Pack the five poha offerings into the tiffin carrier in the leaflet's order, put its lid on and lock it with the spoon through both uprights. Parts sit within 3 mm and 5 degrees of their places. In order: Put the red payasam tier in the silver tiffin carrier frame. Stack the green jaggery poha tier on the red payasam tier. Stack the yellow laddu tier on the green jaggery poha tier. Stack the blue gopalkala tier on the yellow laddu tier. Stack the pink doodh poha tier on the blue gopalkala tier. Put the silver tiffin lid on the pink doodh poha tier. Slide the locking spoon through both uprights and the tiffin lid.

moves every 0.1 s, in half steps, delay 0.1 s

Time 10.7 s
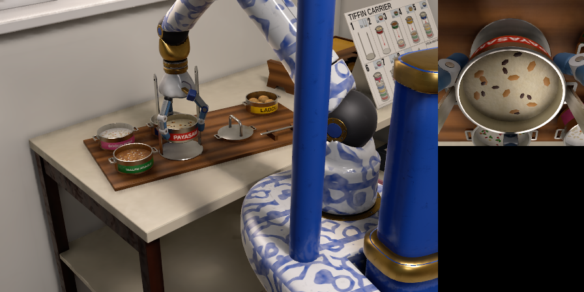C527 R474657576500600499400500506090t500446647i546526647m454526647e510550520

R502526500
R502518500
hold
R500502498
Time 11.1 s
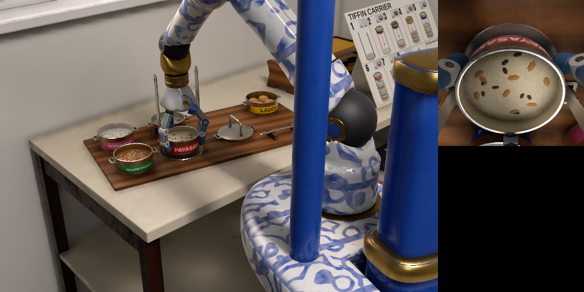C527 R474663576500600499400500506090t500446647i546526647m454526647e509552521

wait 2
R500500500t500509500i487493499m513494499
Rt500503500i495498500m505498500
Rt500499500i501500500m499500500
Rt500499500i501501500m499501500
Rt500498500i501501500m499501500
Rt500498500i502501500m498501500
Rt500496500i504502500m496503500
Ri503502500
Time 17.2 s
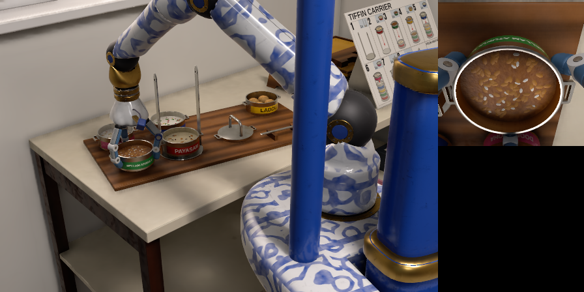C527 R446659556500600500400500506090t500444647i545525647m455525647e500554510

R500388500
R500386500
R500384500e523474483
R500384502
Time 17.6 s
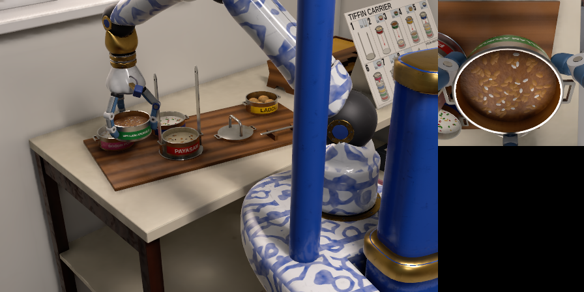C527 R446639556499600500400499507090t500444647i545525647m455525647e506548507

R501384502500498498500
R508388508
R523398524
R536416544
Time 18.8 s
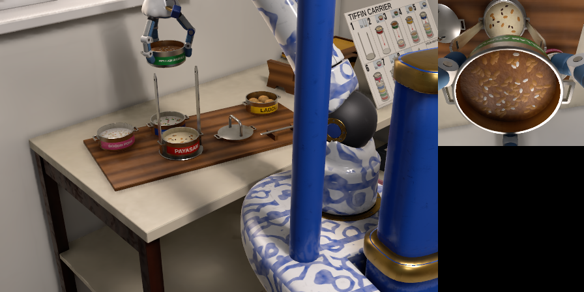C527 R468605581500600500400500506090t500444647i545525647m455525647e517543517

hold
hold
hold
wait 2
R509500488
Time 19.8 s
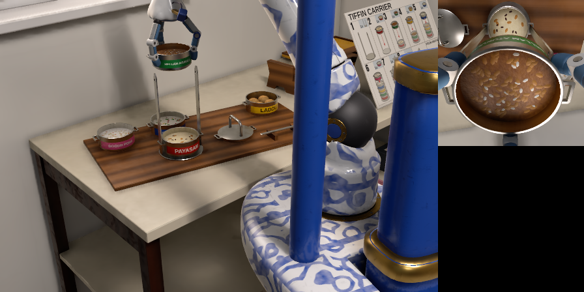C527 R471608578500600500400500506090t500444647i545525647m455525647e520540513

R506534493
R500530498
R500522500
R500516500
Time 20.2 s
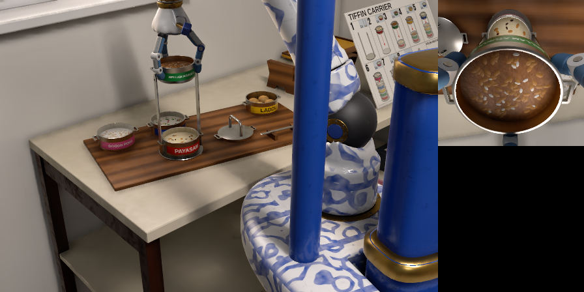C527 R473615576500600500400500506090t500444647i545525647m455525647e521539511

R500514500
R500508498500502500500
hold
hold
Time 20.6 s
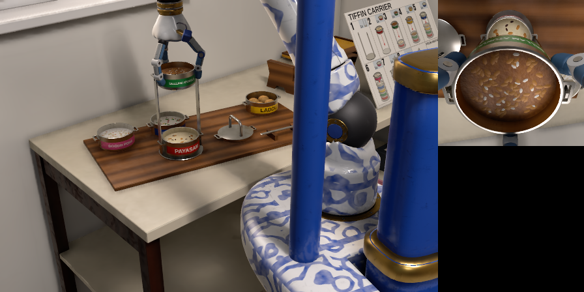C527 R473618576500600500400500506090t500444647i545525647m455525647e520540511

hold
R502514500
R502534500
R500558500
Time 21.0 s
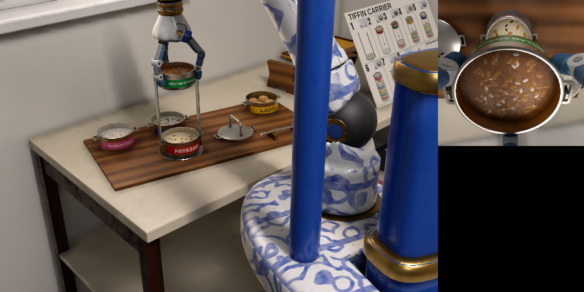C527 R473620576500600500400500507090t500444647i545525647m455525647e520540512

R500572500
R502578500
R502580500
R500578500
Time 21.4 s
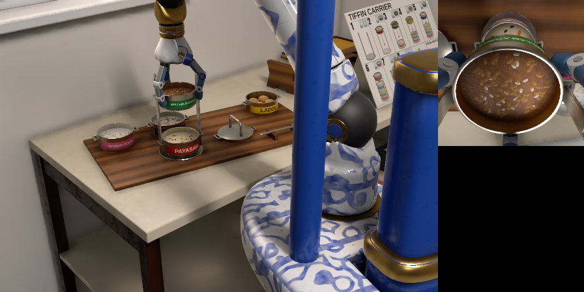C527 R473636576500600500400500507090t500444647i545525647m455525647e516543515

R500574498
R502558499
R502540500
R500526500
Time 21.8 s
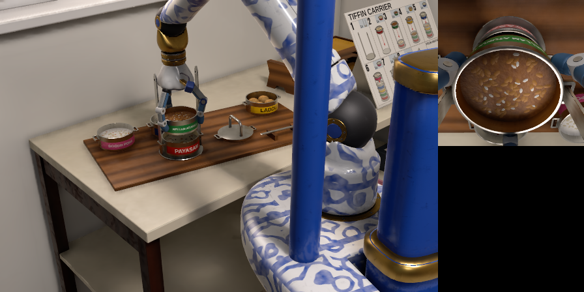C527 R473649576500600500400500507090t500444647i545525647m455525647e513547517

R500518500
R500508500
hold
R502498499
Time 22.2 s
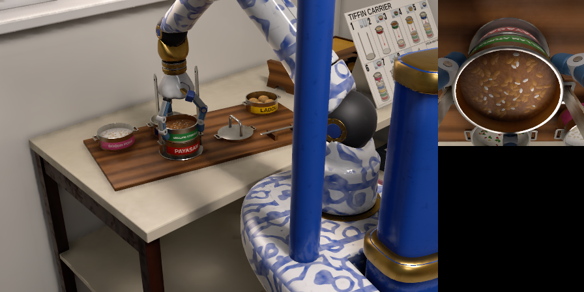C527 R473654576500600500400500507090t500444647i545525647m455525647e512548519

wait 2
R500498500
R500500500t500510500i485492498m515492498
Rt500503500i495497500m505497500
Rt500499500i501500500m499500500
Rt500499500i501501500m499501500
Rt500498500i501501500m499501500
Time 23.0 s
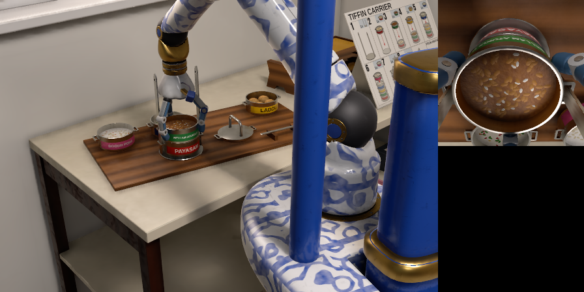C527 R473654576500600500400500507094t500442647i547526647m453526647e512548519

Rt500498500i502501500m498501500
Rt500496500i505503500m495503500
Rt500498500i505503500
Rt500500499
Rt500501500
Rt500501500i500501500
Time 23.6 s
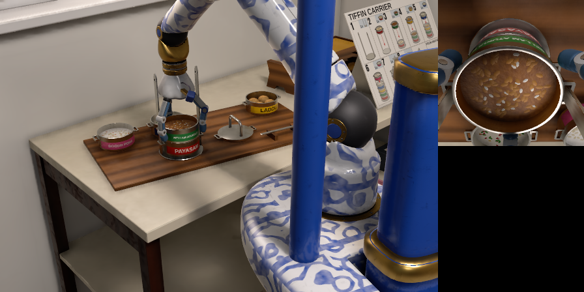C527 R473654576500600500400500507103t500440647i551530647m449530647e512548519

Rm500501500
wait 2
R500480500t500496500i504502500m496502500
R500458500e508486485
R500430500i503502500e516478479
R498410500e522474479
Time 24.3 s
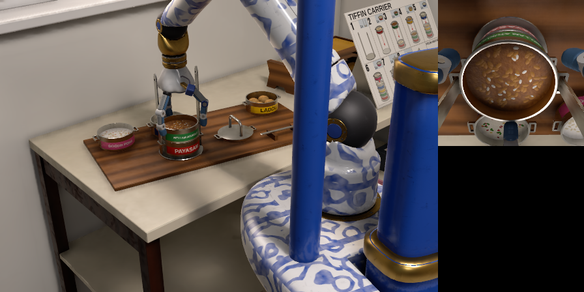C527 R473646576500600500400500507110t500437647i555531647m445531647e514545516

R501394502e528474480
R507390506e527476484
R519392515e527480492
R534402529e526486502
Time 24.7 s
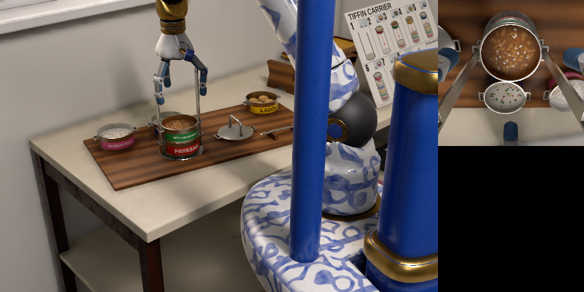C527 R474626577500600500400500507111t500436647i555532647m445531647e518541513

R552420548e525494515
R565440560e521500524
R576458569
R581474572
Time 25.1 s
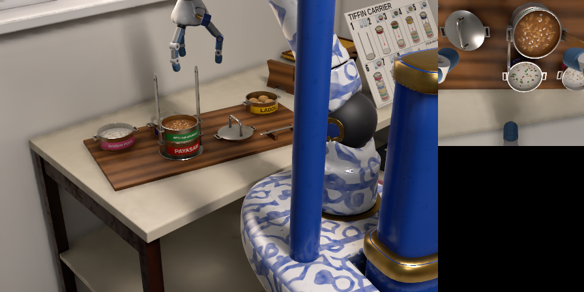C527 R488610589500600500400500507111t500436647i555532647m445531647e525539517

R584482575
R582486576
R582492576
R582502576
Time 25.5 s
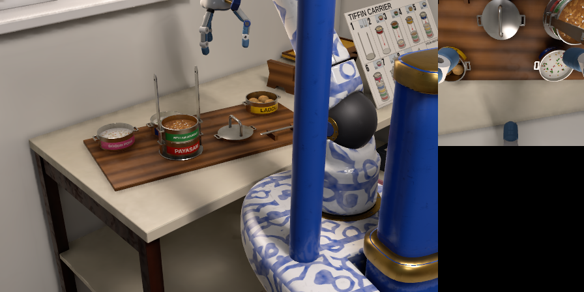C527 R506607605500600499400500507111t500436647i555532647m445531647e529543527

R579516578
R575528579
R568546575
R559562569
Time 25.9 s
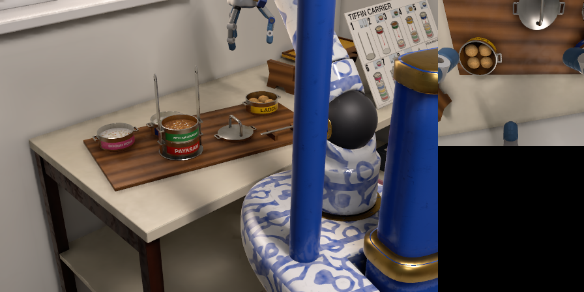C527 R521612620500600499400500507111t500436647i555532647m445531647e533552541

R548578562
R535590556
R523598547e500554539
R514604541
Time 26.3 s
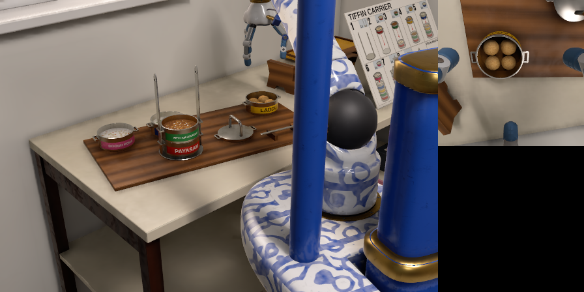C527 R530631632500600499400500506111t500436647i555532647m445531647e536564552

R507600531
R502594525
R498572516
R496546509
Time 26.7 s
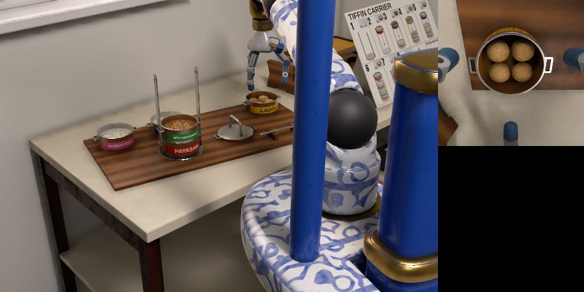C527 R531648637500600499400501506111t500436647i555532647m445531647e536573557

R497522503
R500506500502500500500
R500500500
hold
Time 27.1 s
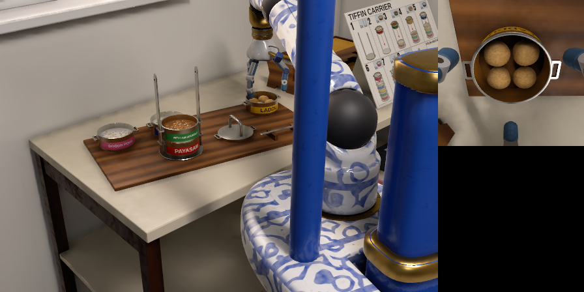C527 R531652638500600500400500506111t500436647i555532647m445531647e536576558

hold
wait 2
R500514500
R500528498
R500540498
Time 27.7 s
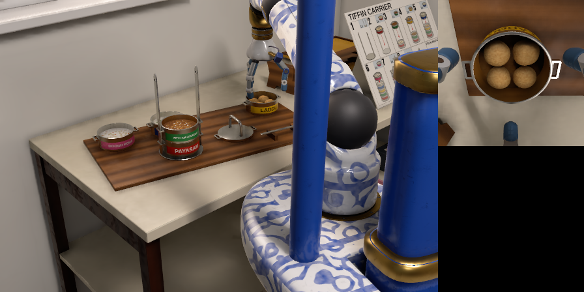C527 R531654638500600500400500506111t500436647i555532647m445531647e536576559

R498542500t500505500i498499500m502499500
R500538500t500511500i493496500m507497500
R500528500t500512500i490494500m510495500
R500516500t500505500i497498500m504498500
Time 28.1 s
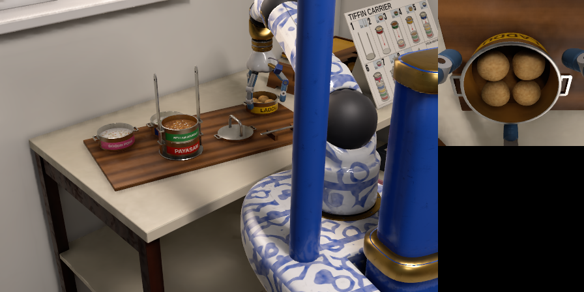C527 R531663638500600500400500506100t500444647i551529647m449530647e535579560

Rt500499500i497498500m503498500
Rt500505500i489494500m510494500
Rt500512499i481489498m518489498
Rt500513499m518490498
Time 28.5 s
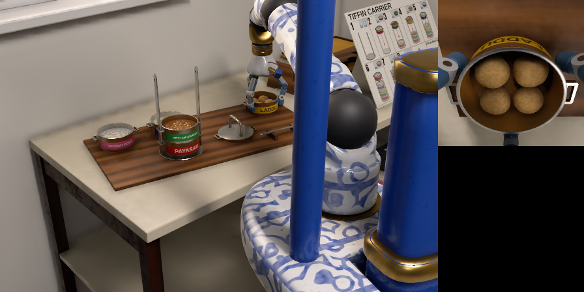C527 R531664638500600500400500506093t500446647i548527647m453527647e535579560

hold
hold
R501482496
R501462494
R501434490
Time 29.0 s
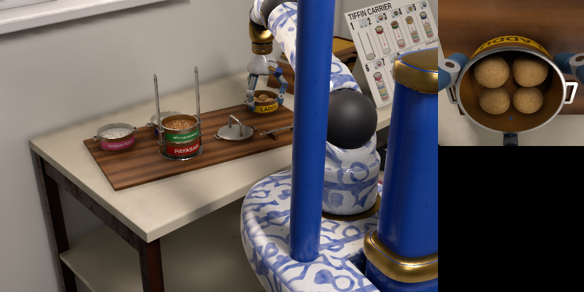C527 R531662638500600500400500506091t500446647i547526647m454526647e535579560

R500414485
R495400480e495450472
R491396477e493452469
R486394472e496452466
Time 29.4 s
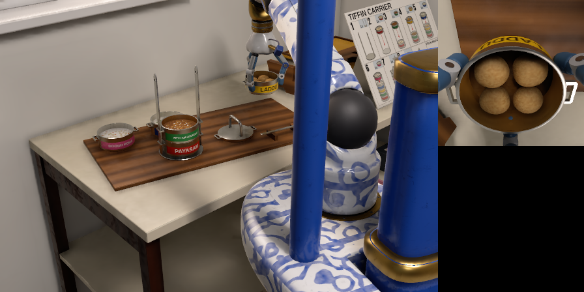C527 R530641634500600501400500507091t500446647i547526647m454526647e535567553

R480398466e496454466
R472402462e493456463
R463408458
R455416449
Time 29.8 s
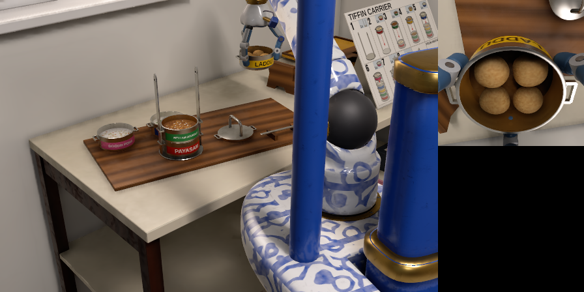C527 R524621626500600501400500507091t500446647i547526647m454526647e533556545

R446426445
R435438440
R427450436
R422464433
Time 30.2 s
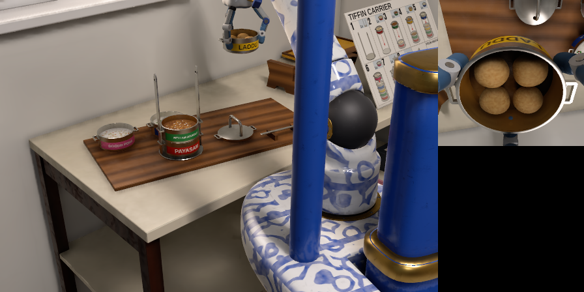C527 R511608614500600501400500507091t500446647i547526647m454526647e530548535

R418476432
R418488434
R416496433
R416500433
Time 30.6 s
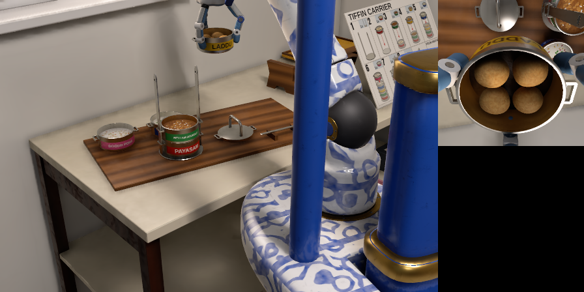C527 R496605602500600501400500507091t500446647i547526647m454526647e526544527

R418500434e470494464
R421502439
R429502445
R447500458
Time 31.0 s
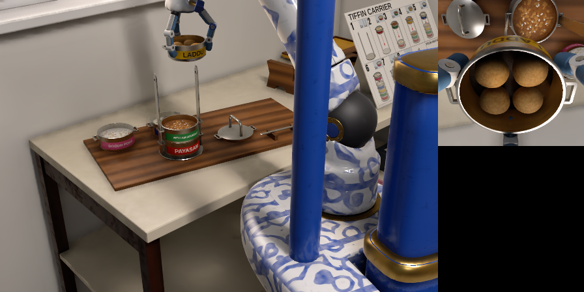C527 R478605589500600501400500507091t500446647i547526647m454526647e521543519

R466498473
R483500487
hold
hold
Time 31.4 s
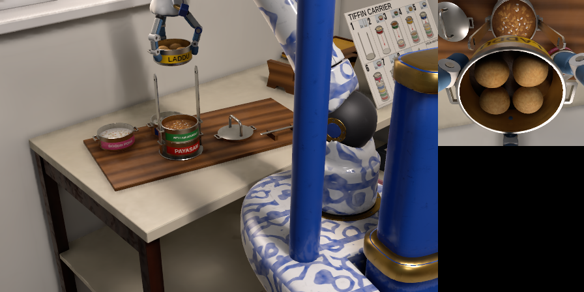C527 R472605584500600500400500507091t500446647i547526647m454526647e518543516

hold
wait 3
R504500484
R507506471
R509514463
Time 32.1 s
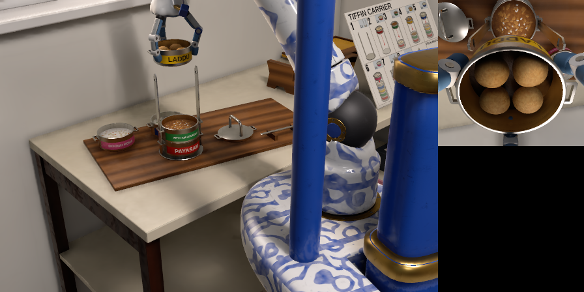C527 R472606583500600500400500507091t500446647i547526647m454526647e518542516

R511524466500498498500
R506534477
R502536490500500500500
R500530498
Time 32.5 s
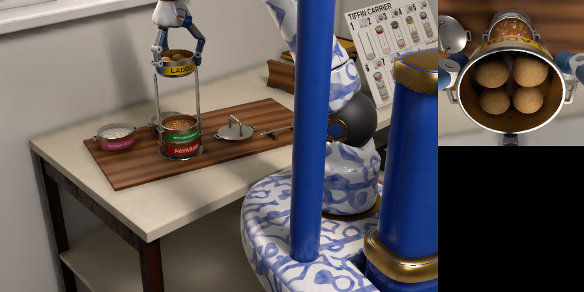C527 R474611576501600501400501506091t500446647i547526647m454526647e521539511

R502522500
R502516500
R500514500
R500508500
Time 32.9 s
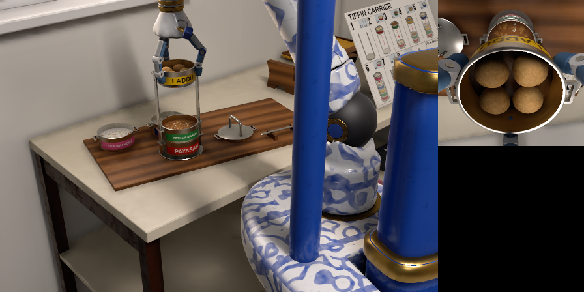C527 R474617576500600500400500506091t500446647i547526647m454526647e521539511

hold
Ri483489498m517492498
hold
R500500500
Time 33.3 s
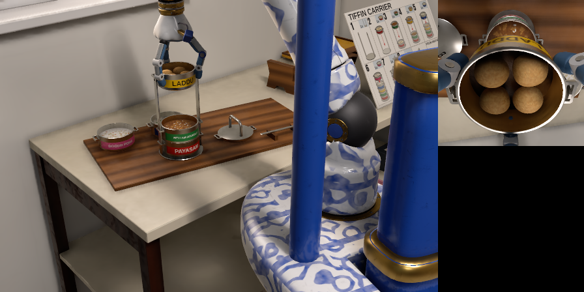C527 R474618576500600501400500506091t500446647i547526647m454526647e521539511

R500514500
R500532498
R500556498
R500570500
